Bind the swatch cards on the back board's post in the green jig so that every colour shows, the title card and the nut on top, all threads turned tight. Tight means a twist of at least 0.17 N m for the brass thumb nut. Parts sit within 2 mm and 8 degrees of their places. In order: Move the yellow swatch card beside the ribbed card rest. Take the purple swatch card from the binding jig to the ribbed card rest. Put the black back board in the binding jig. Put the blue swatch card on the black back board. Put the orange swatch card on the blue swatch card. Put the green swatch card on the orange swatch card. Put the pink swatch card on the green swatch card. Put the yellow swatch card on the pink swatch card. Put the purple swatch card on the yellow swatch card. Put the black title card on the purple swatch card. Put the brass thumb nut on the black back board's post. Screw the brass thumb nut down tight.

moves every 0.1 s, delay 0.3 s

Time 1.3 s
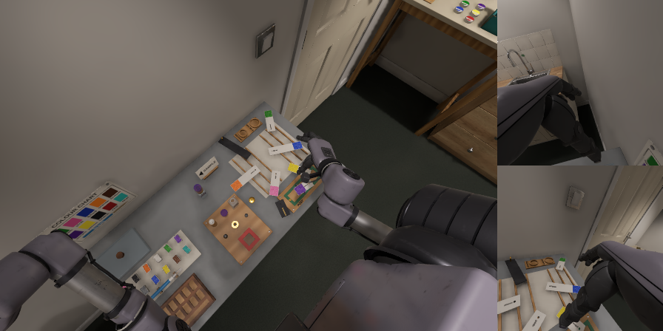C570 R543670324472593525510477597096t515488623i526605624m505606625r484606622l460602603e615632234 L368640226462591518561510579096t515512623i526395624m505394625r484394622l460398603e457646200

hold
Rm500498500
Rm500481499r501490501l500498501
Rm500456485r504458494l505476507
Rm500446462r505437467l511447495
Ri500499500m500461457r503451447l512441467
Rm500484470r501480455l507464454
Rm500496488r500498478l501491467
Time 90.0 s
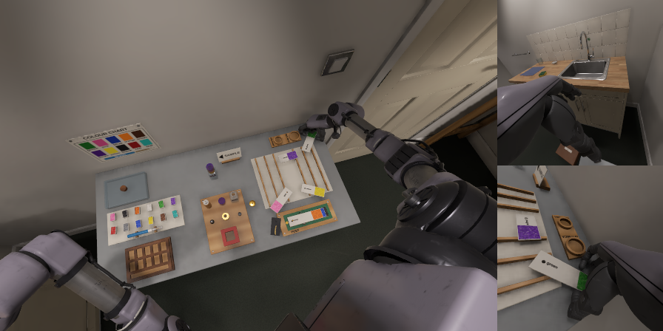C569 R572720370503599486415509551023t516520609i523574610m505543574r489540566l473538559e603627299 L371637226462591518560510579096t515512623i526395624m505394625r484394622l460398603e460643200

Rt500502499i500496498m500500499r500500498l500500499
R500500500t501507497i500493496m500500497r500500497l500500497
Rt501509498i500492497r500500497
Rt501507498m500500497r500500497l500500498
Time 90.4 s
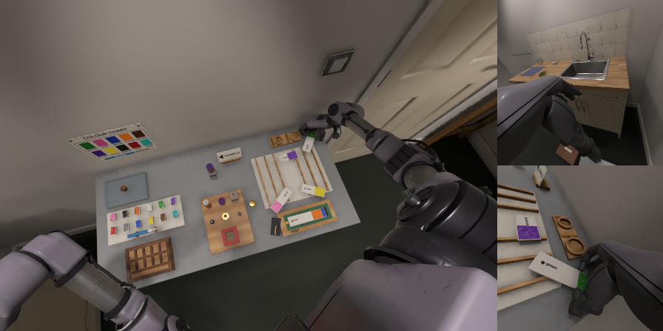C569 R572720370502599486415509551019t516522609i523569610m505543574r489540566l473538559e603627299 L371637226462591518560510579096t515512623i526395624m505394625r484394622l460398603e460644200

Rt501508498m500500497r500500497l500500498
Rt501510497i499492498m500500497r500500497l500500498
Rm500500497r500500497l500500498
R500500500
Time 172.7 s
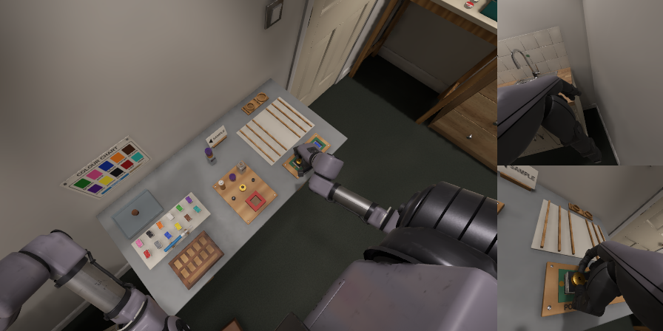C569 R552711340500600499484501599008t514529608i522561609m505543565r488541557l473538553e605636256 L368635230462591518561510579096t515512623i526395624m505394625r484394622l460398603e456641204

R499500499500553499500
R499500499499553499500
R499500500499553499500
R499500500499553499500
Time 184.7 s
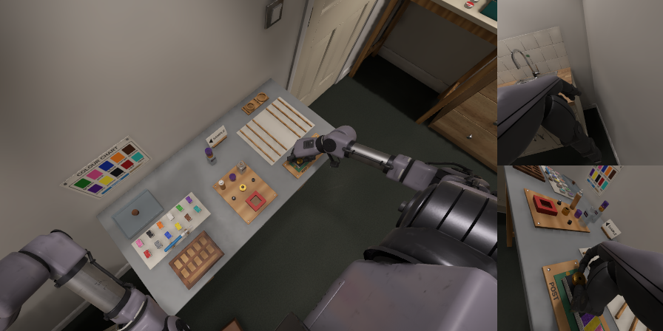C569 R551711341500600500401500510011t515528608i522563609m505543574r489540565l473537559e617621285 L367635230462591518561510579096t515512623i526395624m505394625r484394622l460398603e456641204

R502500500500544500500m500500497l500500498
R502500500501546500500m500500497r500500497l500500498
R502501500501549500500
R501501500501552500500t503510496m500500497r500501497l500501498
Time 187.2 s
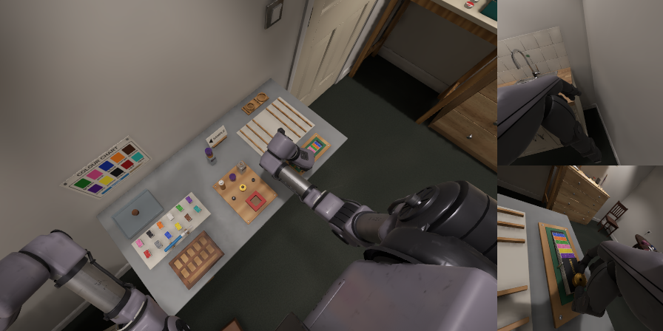C569 R552711339500600500600500501012t513527608i522562609m505545563r488543555l472540551e567648270 L367635230462591518561510579096t515512623i526395624m505394625r484394622l460398603e456641204

R501499500499488500500t502494501i501506500m500499505r500498505l500499504
R501499501500475500500t502496500m500499506r500499505
R501499501500457501500t501500499i500503500m500500506r500499505l500499504
R501499500500445500500t501502499m500500506r500499505l500499504
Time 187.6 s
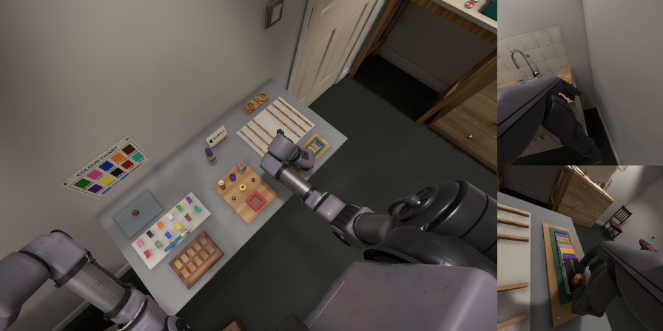C569 R552711339500600500600500509017t514523609i523565609m505545563r488543556l472540551e568648268 L368635230462591518561510579096t515512623i526395624m505394625r484394622l460398603e456641204

R501499501501441500500m500499505r500499505l500499504
R500500502501438500500t500502500r500499504l500499503
R501500502500440501500m500500502
R500499502500439501500l500500501
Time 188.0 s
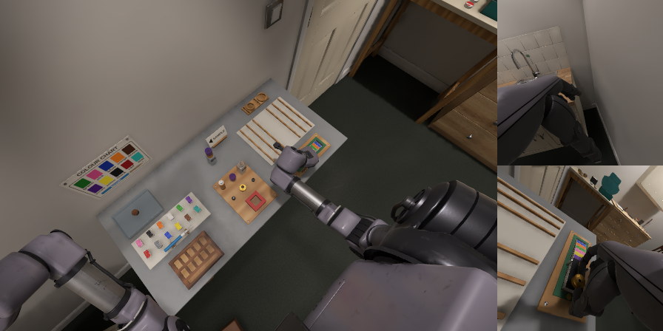C569 R552710340501600499576500565020t515522608i523569609m505544572r489541563l473538557e577647259 L367635230462591518561510579096t515512623i526395624m505394625r484394622l460398603e456641204

R499499502500440501500
R498499501500442501500
R498499502500445502500
R499499502500449502500
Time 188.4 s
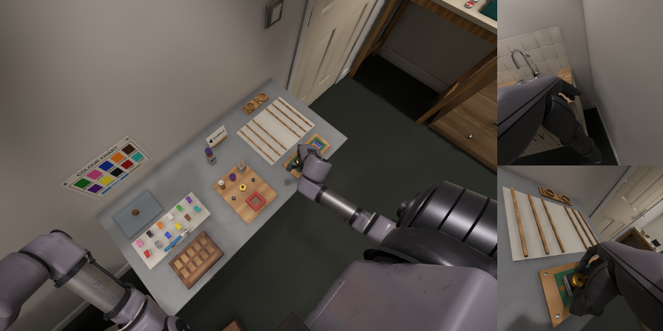C569 R553710340501600499501501600018t515523608i523569609m505544574r489540566l473538559e598640254 L368635230462591518561510579096t515512623i526395624m505394625r484394622l460398603e456641204

R499499501500453502500
R498499500500455501500
R498499501499455500500
R498499501499455500500
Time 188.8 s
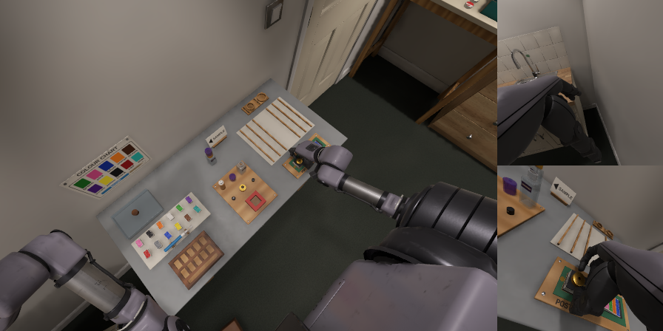C569 R552710341501600500432501573018t515524608i523570609m505544574r489540566l473538559e614629264 L368635230462591518561510579096t515512623i526395624m505394625r484394622l460398603e456641204

R498499500499454501500
R498498499499467502500
R498498500499485502500
hold
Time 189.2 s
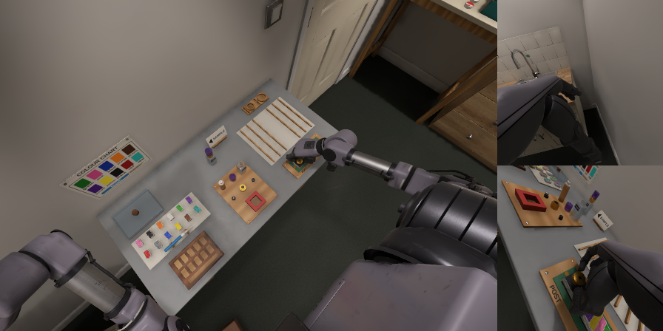C569 R552711341501600501402501519018t515524608i523570609m505544574r489540566l473538559e618621281 L368635230462591518561510579096t515512623i526395624m505394625r484394622l460398603e456641204

hold
R500500500499501499500i500499500
R500501500499502499500t500504500i499496500
R500502500500503500500
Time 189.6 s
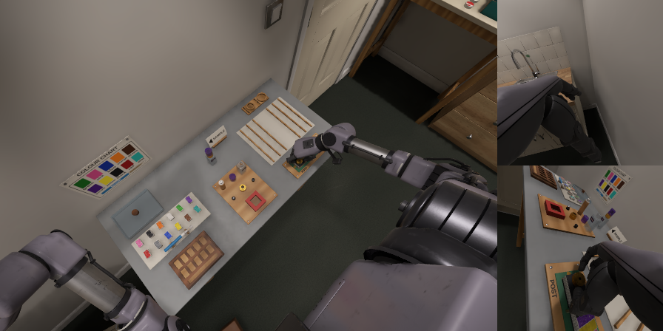C569 R551710341499600501400499498018t515524608i523570609m505544574r489540566l473538559e616620288 L368635230462591518561510579096t515512623i526395624m505394625r484394622l460398603e456641204

R500501500500503500500i499495500
R500500500500504500500t500502500i499495500
R500500500500506500500i500501500
R501500500500510500500t501499500i500499500
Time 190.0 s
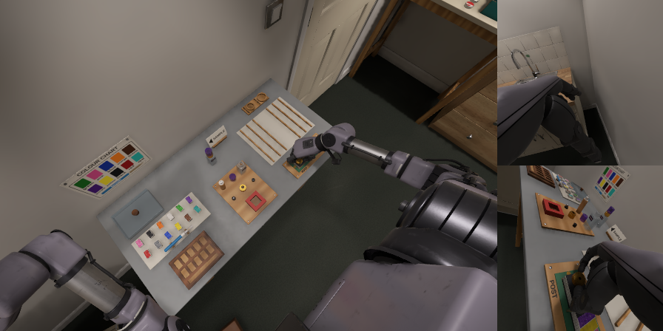C569 R551711341500600500400500501013t515527608i523566609m505544574r489540566l473538559e616621287 L368635230462591518561510579096t515512623i526395624m505394625r484394622l460398603e456641204

R501501500500516500500t501504498i500494497m500500498r500500498l500500498
R501501500500527500500t501508497i499489495m500500497r500500497
R501501499500537500500t501506498i500492497m500500497r500500497l500500497
R502500499501543500500t501507498i499493497m500500497r500500497
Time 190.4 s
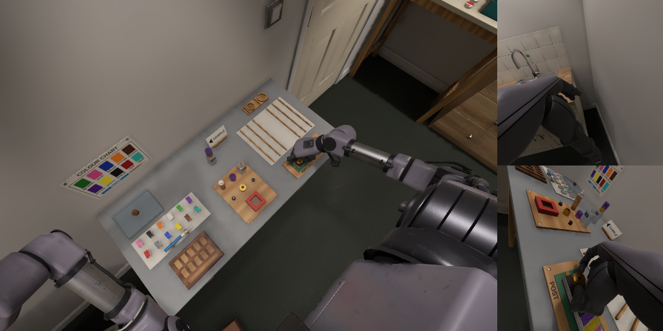C569 R551710341500600500401500512012t515527608i522564610m505544574r489540566l473538559e617620286 L368635230462591518561510579096t515512623i526395624m505394625r484394622l460398603e456641204

R501500499501543500500t502508497i499492496m500500497r500500497l500500498
R501501499501544500500t502509497i499491496m500500497r500500497l500500498
R501501499501548500500t503511496i499488495m500500497r500500497l500500498
R501501499501551499500m500500497r500501497l500501498
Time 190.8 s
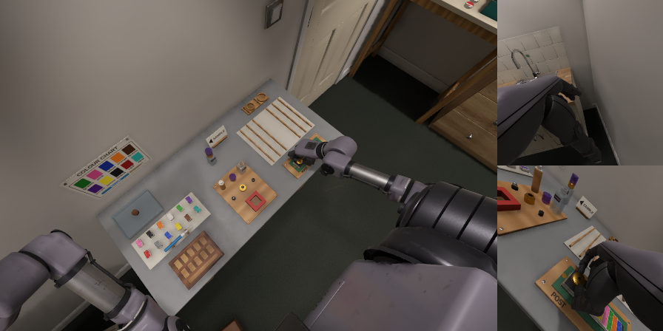C569 R552711341500600499419501559009t514529608i522562609m505544570r489540562l473538556e618624274 L367635230462591518561510579096t515512623i526395624m505394625r484394622l460398603e456641204

R501501499501554499500
R501501499500555499500m500500497r500501498l500501498
R501501499500554499500
R500501499500553499500
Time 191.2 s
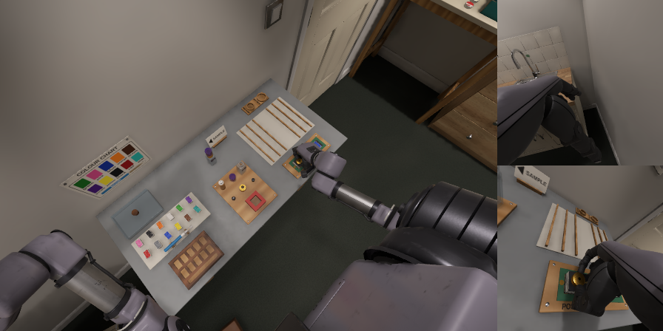C569 R552711341500600499474501597009t514529608i522562609m505544566r488541558l473538554e609633259 L368635230462591518561510579096t515512623i526395624m505394625r484394622l460398603e456641204

R500501499500552499500i499490495m500501498r500501499l500501499
R499501499500554499500
R499501499500554499500
R499501499499553499500
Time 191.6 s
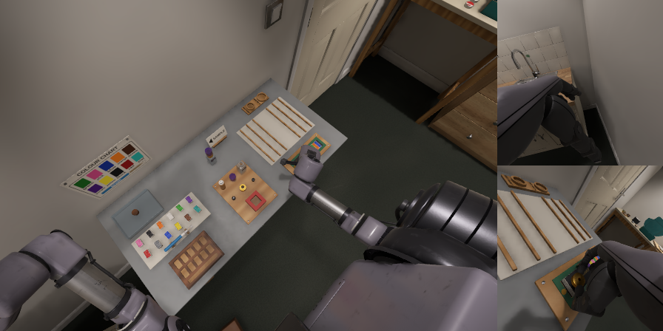C569 R553711340499600500546500589009t514528608i522561609m505544564r488542557l472539552e592643253 L368635230462591518561510579096t515512623i526395624m505394625r484394622l460398603e456641204

R499501500499554499500
R499500501499547499500
R499500501499528499500
R500500502499510500500
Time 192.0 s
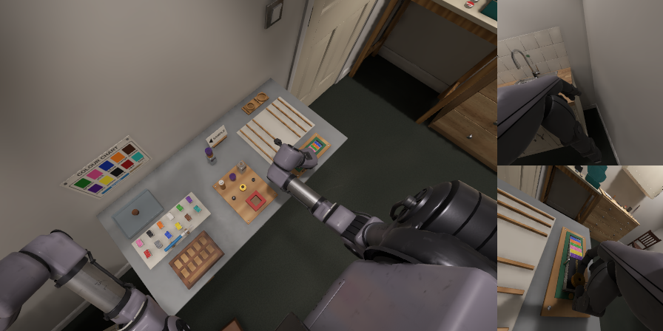C569 R552711339499600501594500533010t513528608i522561609m505545562r488542556l472540551e574648261 L367635230462591518561510579096t515512623i526395624m505394625r484394622l460398603e456641204

hold
hold
R500500501500500500500t505512495
hold
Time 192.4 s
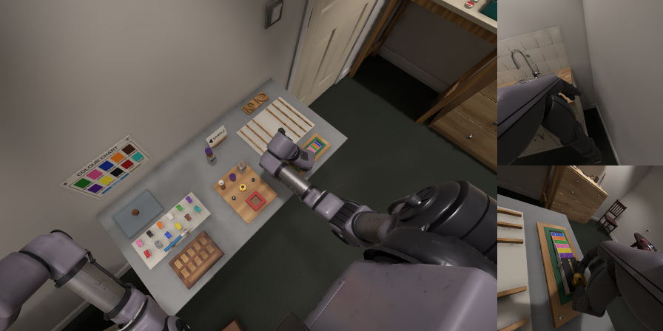C569 R552711339500600501600500499010t513528608i522561609m505545562r488542556l472540551e567648270 L368635230462591518561510579096t515512623i526395624m505394625r484394622l460398603e456641204

hold
hold
R500500501500500500500
hold
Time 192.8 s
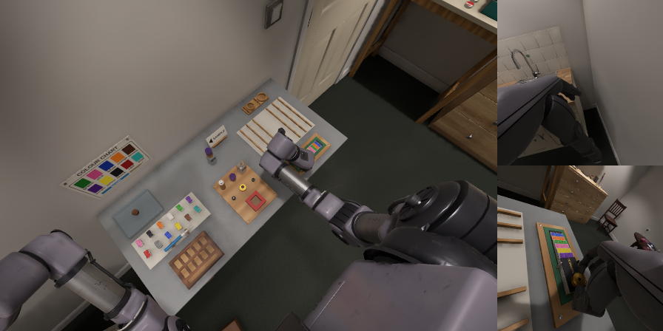C569 R552711339500600501600500499010t513528608i522561609m505545562r488542556l472540551e567648269 L367635230462591518561510579096t515512623i526395624m505394625r484394622l460398603e456641204

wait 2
R501500502499499500500t504510496i499491496
R501500503498497500500t502504499i500496499
R501500503498496500500t500499500i500501500
R501500502499497500500
R501500501499497500500t500499500
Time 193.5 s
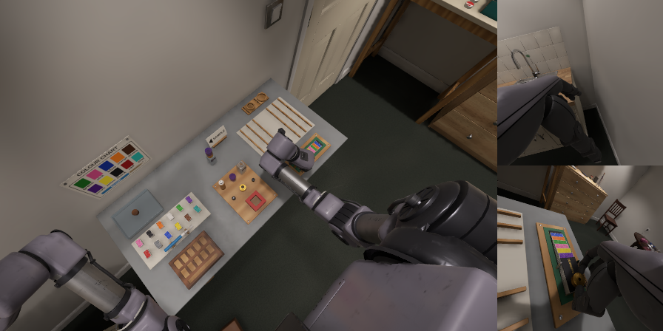C569 R552711338500600502600500499010t514528608i522561609m505545562r488542556l472540551e567648269 L367635230462591518561510579096t515512623i526395624m505394625r484394622l460398603e456641204

R501500501499495500500i500501500
R501499501500490500500t501498500i500502500
R501499501500482500500t502494500i501507500m500499502r500499502l500499502
R501499501500466500500m500499507r500499505l500499504
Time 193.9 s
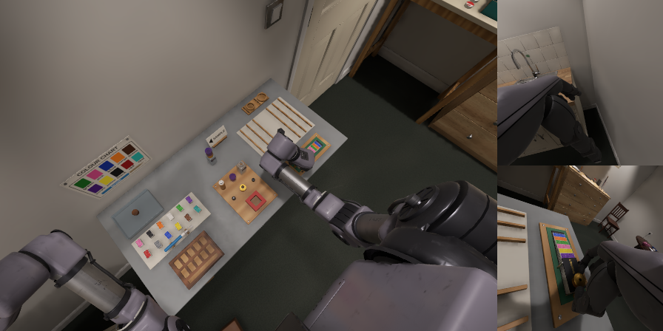C569 R552711339500600500600500503012t513526608i522562609m505545562r488542556l472540551e568648269 L367635230462591518561510579096t515512623i526395624m505394625r484394622l460398603e456641204

R501499502500450501500t502497500m500498507r500499505l500499504
R502500500500441500500t501501500m500499507r500499506l500499505
R502500501500440500500t500503500m500500505r500499505
R500499502500440500500m500501504r500499504l500499503
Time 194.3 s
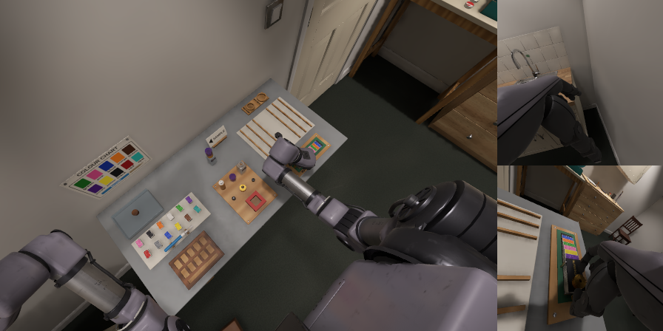C569 R552710340500600500596500529020t514521608i523568609m505544565r488542558l473539553e571648264 L367635230462591518561510579096t515512623i526395624m505394625r484394622l460398603e456641204

R500499502500439501500
R499500502500440501500t500501500
R499500502500440501500
R499499502500444502500
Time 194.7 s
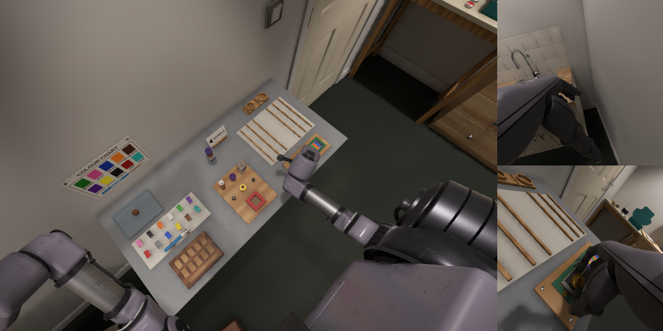C569 R553710340501600499542500591019t515523608i523569609m505543573r489540565l473538558e590644254 L367635230462591518561510579096t515512623i526395624m505394625r484394622l460398603e456641204

R499499501500448502500
R499499501500451501500
R498499501500453501500
R498499501499454501500
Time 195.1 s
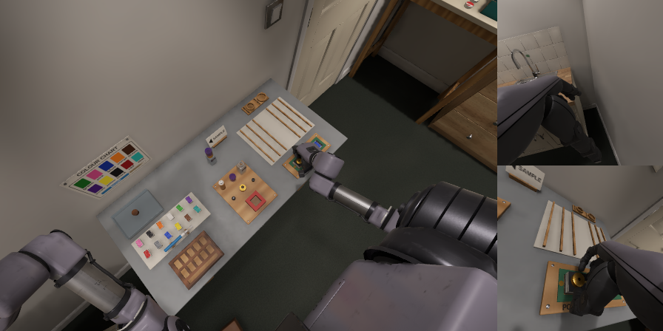C569 R552710341501600500461501592018t515524608i523569609m505544574r489540566l473538559e609633259 L368635230462591518561510579096t515512623i526395624m505394625r484394622l460398603e456641204

R498499501499454501500
R498499500499454500500
R498498499499461501500
R497498499499476501500
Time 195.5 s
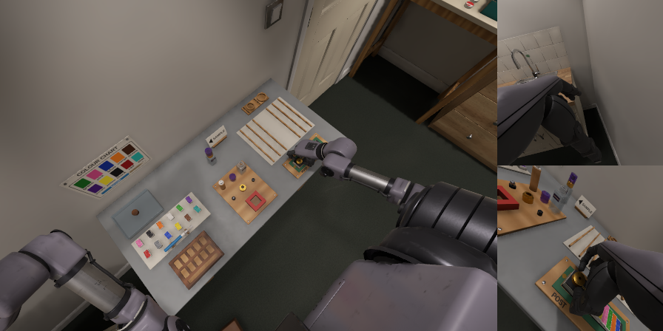C569 R552710341501600501412501548018t515524608i523569609m505544574r489540566l473538559e618624275 L368635230462591518561510579096t515512623i526395624m505394625r484394622l460398603e456641204

hold
hold
hold
R501501501499501500500t501502500i500497500
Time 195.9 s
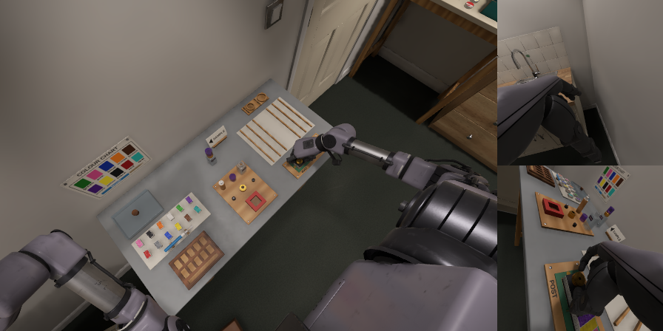C569 R551710341500600501400500499018t515524608i523569609m505544574r489540566l473538559e616620287 L368635230462591518561510579096t515512623i526395624m505394625r484394622l460398603e456641204

R501502501499502500500t500504500i499495500
R500502500500503500500t500504500
R500501500500503500500i500495500
R500500499500504500500t500502500i499495500
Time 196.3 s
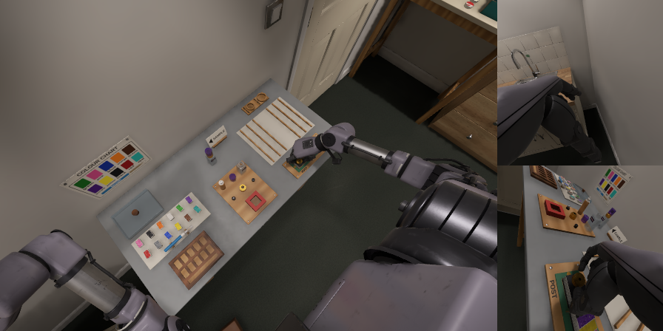C569 R551710341500600500400500498017t515524608i523569609m505544574r489540566l473538559e616620287 L368635230462591518561510579096t515512623i526395624m505394625r484394622l460398603e456641204

R500500500500506500500t500498500i500499500
R501500500500510500500t501502499i500497498m500500499r500500499
R501501500500516500500t501507497i499493496m500500497r500500497l500500498
R502501500500527500500t501510496i499490495
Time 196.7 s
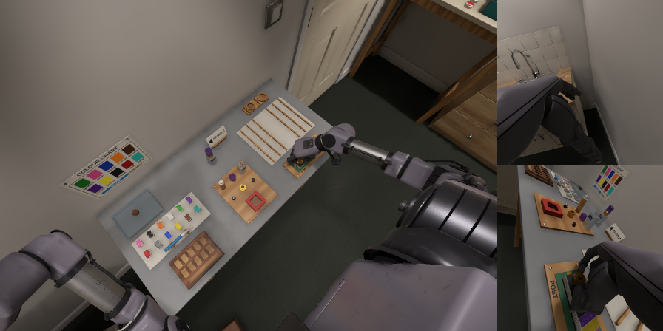C569 R551711341500600500400500503011t515528609i522564610m505544574r489540566l473538559e616621287 L367635230462591518561510579096t515512623i526395624m505394625r484394622l460398603e456641204

R502501500500537500500m500500497r500500497l500500497
R502501500501543500500t502510497i499488495m500500497r500500497
R502500500501543500500m500500497l500500498
R501500500501544500500m500500497r500500497l500500498
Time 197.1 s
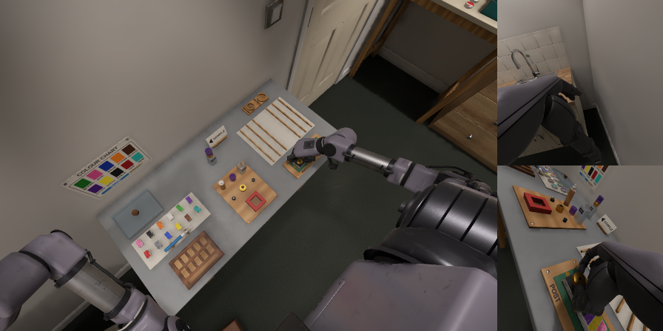C569 R551711341500600499403501525009t515529608i522563609m505544571r489540563l473538558e618621282 L367635230462591518561510579096t515512623i526395624m505394625r484394622l460398603e456641204

R502501499500549500500m500500497l500500498
R501501499500552499500t502511496m500500497r500501497l500501498
R501501499501552499500
R501501499501553499500m500500497l500501498
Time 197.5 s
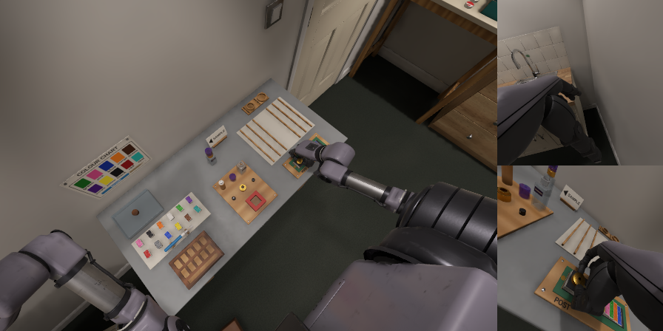C569 R552711341500600499435500576009t515529608i522562609m505544568r489540560l473538555e615629265 L368635230462591518561510579096t515512623i526395624m505394625r484394622l460398603e456641204

R501501499500553499500m500501498r500501499
R501501499500554499500
R500501499500554499500m500501499r500501499l500501499
R500501499500554499500
